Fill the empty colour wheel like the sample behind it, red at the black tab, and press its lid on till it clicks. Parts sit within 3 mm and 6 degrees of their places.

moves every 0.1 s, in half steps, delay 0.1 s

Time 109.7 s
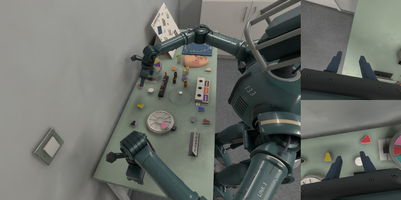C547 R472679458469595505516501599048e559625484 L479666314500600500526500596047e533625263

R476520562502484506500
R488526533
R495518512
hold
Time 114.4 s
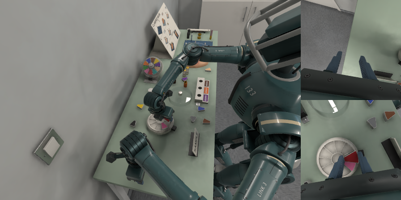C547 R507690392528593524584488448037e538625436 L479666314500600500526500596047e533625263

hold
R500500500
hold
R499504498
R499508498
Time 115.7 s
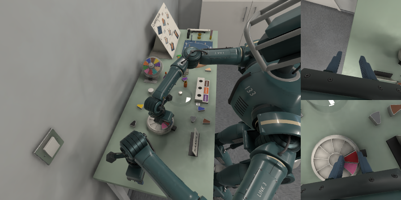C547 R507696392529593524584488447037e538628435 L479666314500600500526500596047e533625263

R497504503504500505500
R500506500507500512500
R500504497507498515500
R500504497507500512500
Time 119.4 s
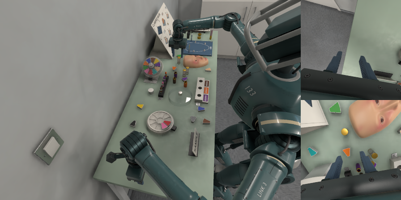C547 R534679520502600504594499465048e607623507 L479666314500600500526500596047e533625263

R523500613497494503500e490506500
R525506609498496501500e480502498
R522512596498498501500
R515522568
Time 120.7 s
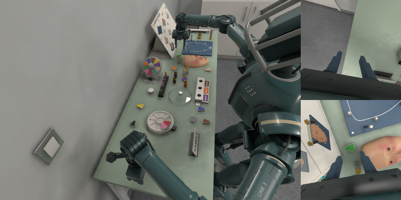C547 R541685551500600500595500468048e601626507 L479666314500600500526500596047e533626263

R493550498
R493560498502504499500
R496562498
R500554500
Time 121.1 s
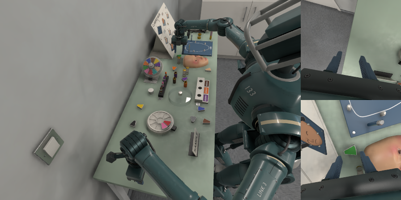C547 R539697551500600501594500466048e599629506 L479666314500600500526500596047e533626263

R500538500
R500518500
hold
hold
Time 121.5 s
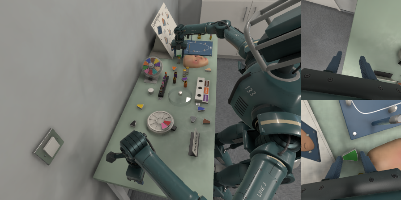C547 R539704551500600501594500466048e597632506 L479666314500600500526500596047e533625263

R500500500500500500485
R500500500
hold
hold
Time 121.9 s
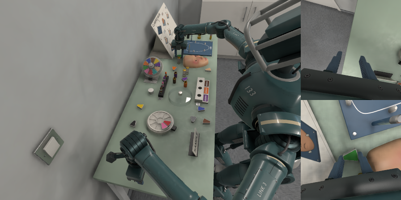C547 R539704551500600501594500466037e597633506 L479666314500600500526500596047e533626263

hold
R500500500500500500493
R500500500500500500504
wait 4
R500478500
R499452498
R497424490
R492410478
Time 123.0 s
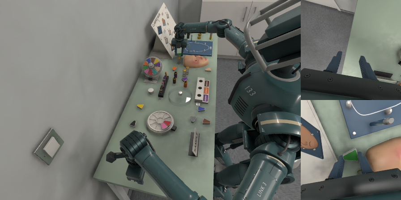C547 R539699551500600501594500466037e599631506 L479666314500600500526500596047e533625263

R483410451497504500500
R476426421497508500500e520468502
R471456399499514498500
R470482388499522498500
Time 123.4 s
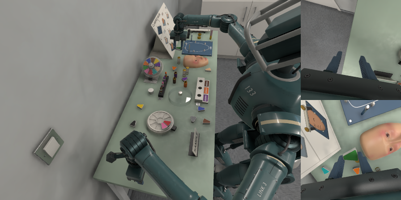C547 R536680540500600500593500464037e604624507 L479666314500600500526500596047e533625263

R466496383497528497500
R466500383496532498500
R465500379496536498500
R467500382496538498500e467484491
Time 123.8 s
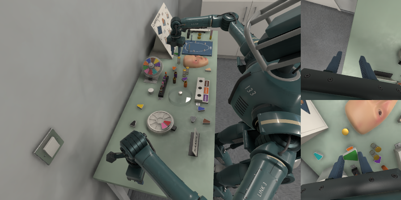C547 R529677515502600500584498446037e603622507 L479666314500600500526500596047e533625263

R467500382496536498500
R466500383496536498500
R466500380496538498500
R467500382496538498500
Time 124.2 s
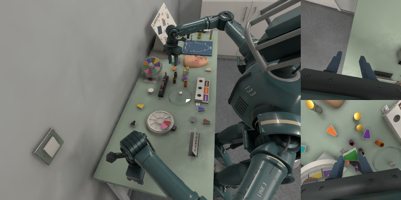C547 R522677489504600497566495425037e594619504 L479666314500600500526500596047e533625263

R466500383497538500500e440478471
R466498383497538500500
R467498382496538498500
R467500385496536498500
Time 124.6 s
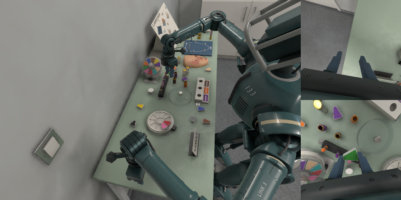C547 R515677462503600494541493409037e581615498 L479666314500600500526500596047e533625263

R466500383497536500500
R465498381497538500500
R465498381496538501500e435486437
R466498383496536501500e440482430
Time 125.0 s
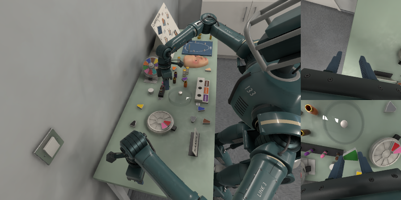C547 R508677436503600491514491401037e565613487 L479666314500600500526500596047e533625263

R466498386496536501500
R464500384497534500500
R466504383498528501500
R467512387497522503500
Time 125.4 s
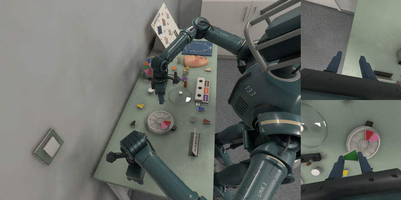C547 R500677410500599489487489401037e552611469 L479666314500600500526500596047e533626263

R472536404498514501500
R479558427498508501500
R488560460
R497550490
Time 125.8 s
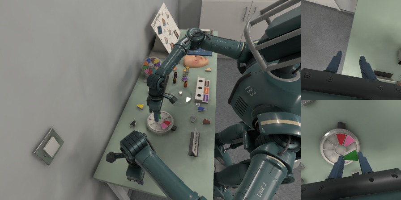C547 R494684388499599488476488404037e543616452 L479666314500600500526500596047e533626263

R501530502
R501510502500500500500
hold
hold
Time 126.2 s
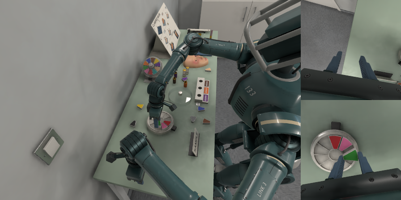C547 R494691387498599487475487404037e542619450 L479666314500600500526500596047e533626263

hold
hold
R498500501
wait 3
R500502500
R500506500
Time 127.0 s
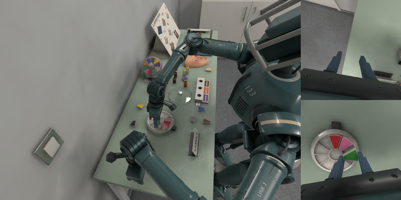C547 R494691387498599487475487404037e542619450 L479666314500600500526500596047e533626263

R499510498501500502500
R499510498
R500512500
R500512500
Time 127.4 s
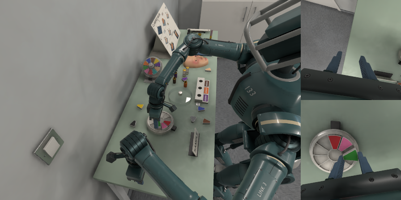C547 R493693387497599488475488404037e541620450 L479666314500600500526500596047e533626263

R500512500
R500512500
R500510500
R500508503
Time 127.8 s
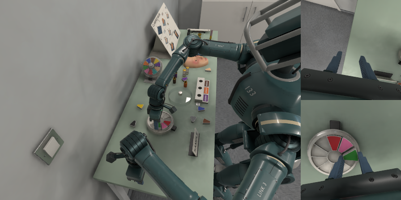C547 R493696387497599488475488404037e541622450 L479666314500600500526500596047e533626263

R501506504
R501504504503500497500
R500504503510500497500
R498504501516500497500
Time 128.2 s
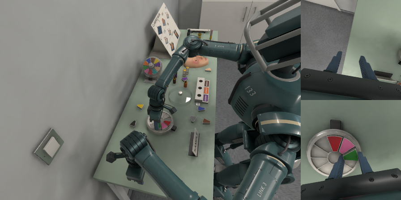C547 R494697387498599489475489404037e541622449 L479666314500600500526500596047e533626263

R497504500516500497500
R498504501512500498500
R498502501
hold
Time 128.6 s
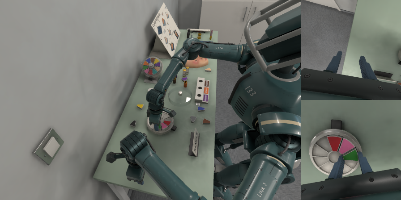C547 R494698387500600499475499403037e540622443 L479666314500600500526500596047e533626263

hold
R498500501500500500511
hold
hold
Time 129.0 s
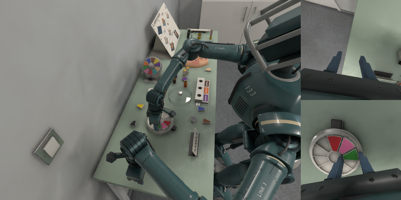C547 R493698387501600500475500403045e540622443 L479666314500600500526500596047e533626263

hold
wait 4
R502502499
hold
hold
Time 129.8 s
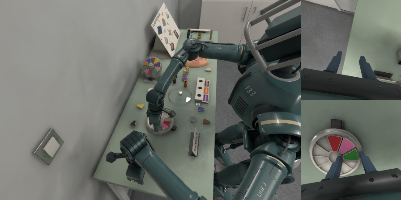C547 R494698387501600500475500403048e540622443 L479666314500600500526500596047e533626263

hold
R500478500
R500452503
R504428520
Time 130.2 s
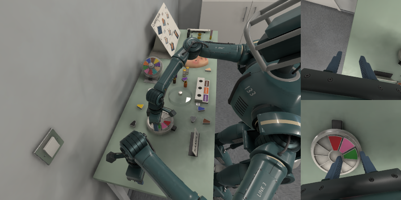C547 R494695387501600500475500403048e540621443 L479666314500600500526500596047e533626263

R512420542
R521436576
R528464604500502500500e540462589
R533484618
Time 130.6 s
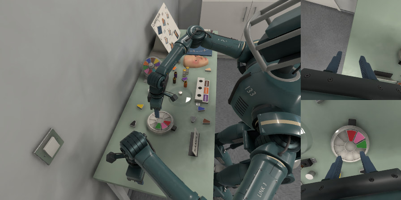C547 R497680400500600500475500403048e544612453 L479666313500600500526499596047e533626263

R534496617
R534500617500500497500
R533502618
R535502621502502499500
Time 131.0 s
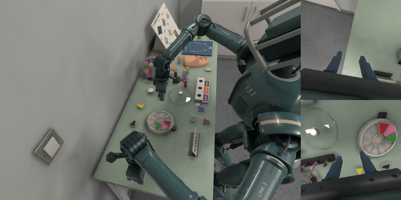C547 R504679426500600499474500403048e556608475 L479666314500600500526500596047e533625263

R534500620
R533500618
R534500620e574508556
R534500620502502499500e573508548
